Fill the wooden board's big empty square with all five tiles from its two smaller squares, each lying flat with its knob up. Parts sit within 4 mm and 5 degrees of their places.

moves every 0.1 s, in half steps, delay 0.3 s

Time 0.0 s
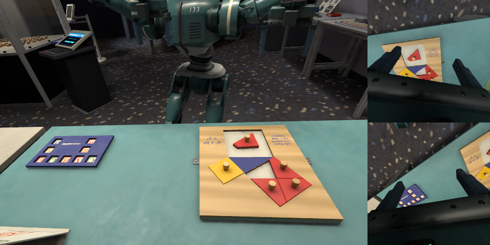C535 R472540419500600500590500457110e418497469 L574550400500600501590501457110e624503456

hold
B504499500
B513495500
B525490500
B537485501
B546482501
B553480501
B557478500
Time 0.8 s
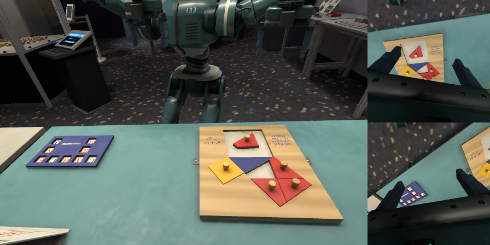C535 R466540414499600500590501457110e414497465 L569550395499600500590501457110e620503452

B558478501
B555479501
B549481501
B541484500
B532488500
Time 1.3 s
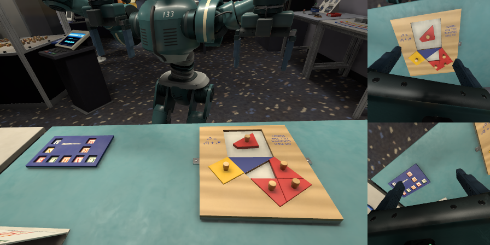C535 R443540391500600500590500457110e391497444 L545550372500600501591501458110e597503430

B520492500
B508497500
hold
hold
hold
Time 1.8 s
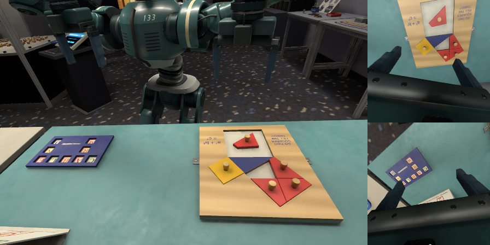C535 R429540378500600501590500457110e375497428 L531551359500600501591501458110e581503415

hold
hold
hold
L505518504500500500460
L512540507500500500460
L520562510500500500460
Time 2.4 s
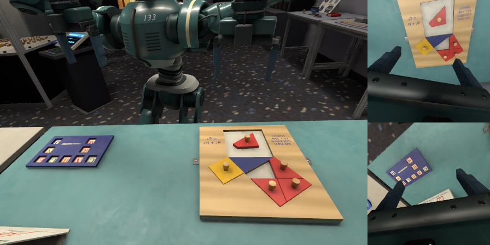C535 R429540378500600500590500457110e375497428 L532550359500600501591501458110e582503415

L524580516500500500460
L527588518500500500460
L529590519498500499460
L529590519499502497464
L529590519
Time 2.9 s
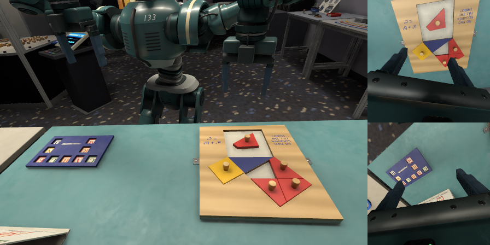C535 R429540378500600500590500457110e375497428 L536563362499600501591501458081e584506419

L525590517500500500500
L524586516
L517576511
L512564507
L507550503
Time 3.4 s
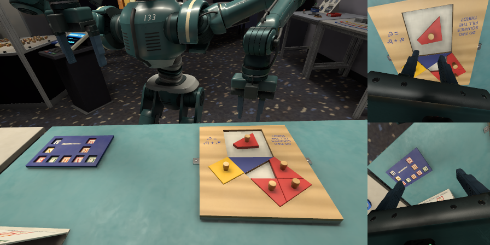C535 R429540378500600500590500457110e375497428 L543589367500600500590500457036e584505422

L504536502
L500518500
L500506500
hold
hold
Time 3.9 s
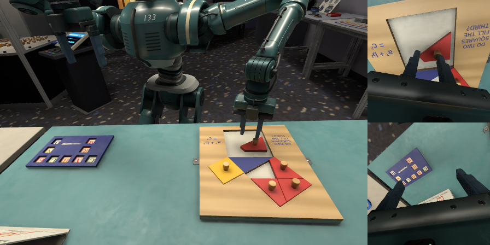C535 R429540378500600500590500457110e375497428 L546605368500600500590500457036e585509418

L512498492
L525498482
L528498479
L525500482
L515500491
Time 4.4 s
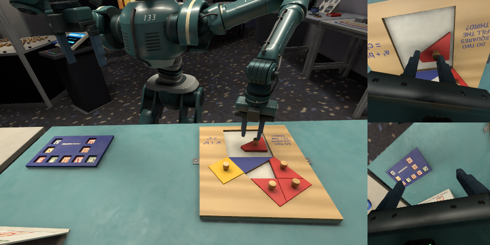C535 R429540378500600500590500457110e375497428 L548605367500600500591500458036e585509418

hold
hold
hold
L498518499
L498536499500500500492
L498538499
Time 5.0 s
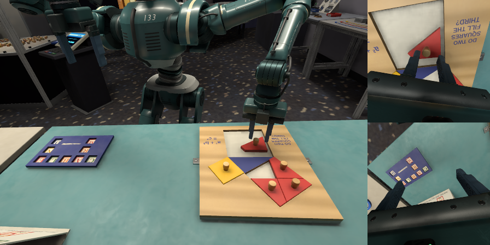C535 R429540378500600500590500457110e375497428 L552605364500600500591500458036e585509418

L500530500
L500516500
hold
L500506500500500500481
hold
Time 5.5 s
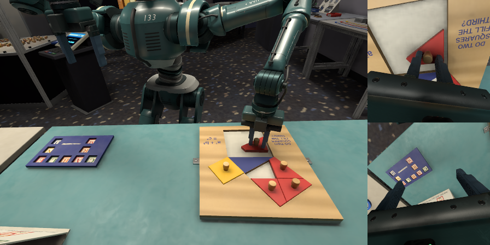C535 R429540378500600500590500457110e375497428 L552613364500600500591500458028e585513415

hold
hold
L500498500
L500482500
L502468494
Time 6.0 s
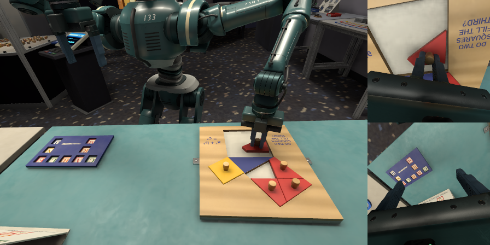C535 R429540378500600500590500457110e375497428 L552613364500600500591500458016e585513415

L503466488500498500500
L505476478
L507492468500496500500
L507506473
L504516484501498498500
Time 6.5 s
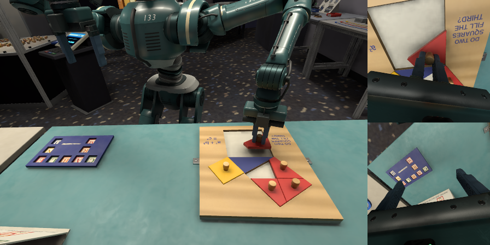C535 R429540378500600500590500457110e375497428 L552607362500600500591500458016e585511416

L501516492
L502506496498498499500
L500500500
hold
L500500500
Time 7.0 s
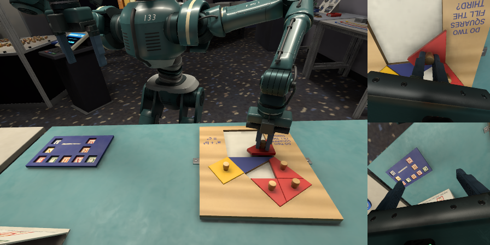C535 R429540378500600500590500457110e375497428 L554609357500600501592500460016e585516413

L497500501
L494500504501498503500
L492504503
L497510503
L499514502
L501514498
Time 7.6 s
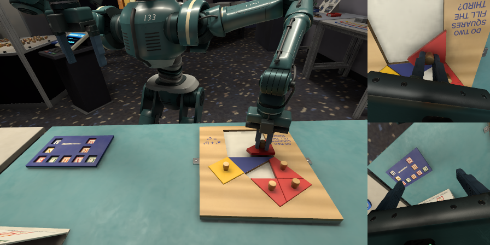C535 R429540378500600500590500457110e375497428 L553609357500600500592500461016e585515414

L502512496
L504510495
hold
hold
L501502498498500499512
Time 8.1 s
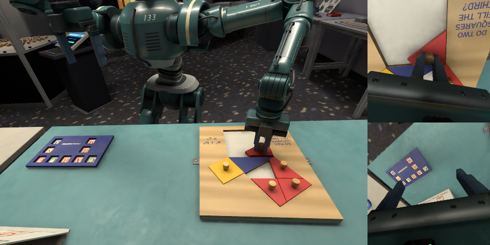C535 R429540378500600500590500457110e375497428 L553612357499600500592501461016e585517412

hold
hold
hold
L499498502502500501508
L499480502
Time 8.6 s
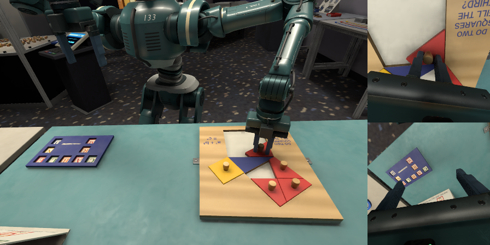C535 R429540378500600500590500457110e375497428 L553613357500600500592500462028e585517412

L501458498
L499450491
L497456481498502499500
L494474456
L491490432500502500500
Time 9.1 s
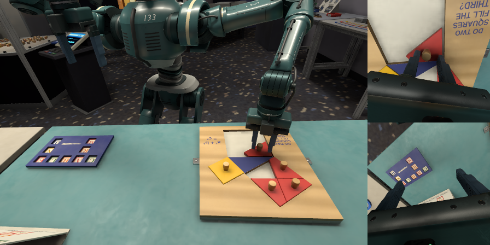C535 R429540378500600500590501457110e375497428 L553608357499600500592501461036e585515414

L488502413
L486506403501502498500
L487506410
L488506424498502499500
L489504442498502499500
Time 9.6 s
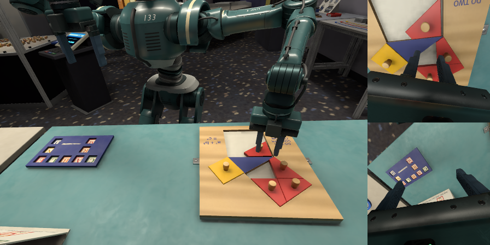C535 R429540378500600500590500457110e375497428 L551602343499600500592501460036e584525407

L493504458
L497502475
hold
hold
hold
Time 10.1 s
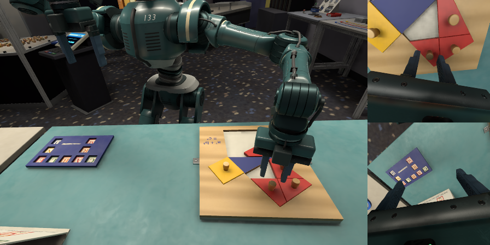C535 R429540378500600500590500457110e375497428 L548603324500600500591501458036e575546394

hold
L502518501
L503536499500502500492
L501540498
L500530500500500500500
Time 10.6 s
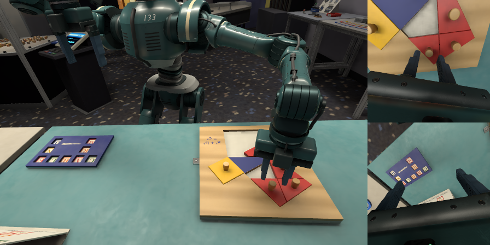C535 R429540378500600500590500457110e375497428 L548603323500600500591500458036e574547393

L500516500
hold
hold
L500500500500500500481
hold
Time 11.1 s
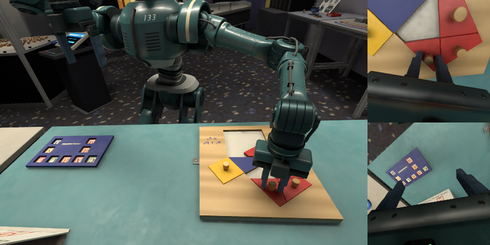C535 R429540378500600500590500457110e375497428 L548611323500600500591500458028e574549393

hold
hold
L500496500
L500476500
L500456504
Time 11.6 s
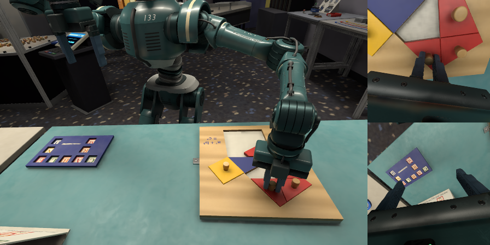C535 R429540378500600500590500457110e375497428 L548611323500600500591500458016e573549393

L503450519
L505456535
L510472560
L511488584
L513496600
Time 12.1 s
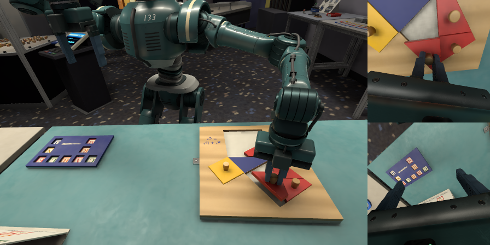C535 R429540378500600500590500457110e375497428 L548604324500600500591500458016e576546395

L514500607e521384569
L515500610
L516500608
L516502604502502501500
L512504596
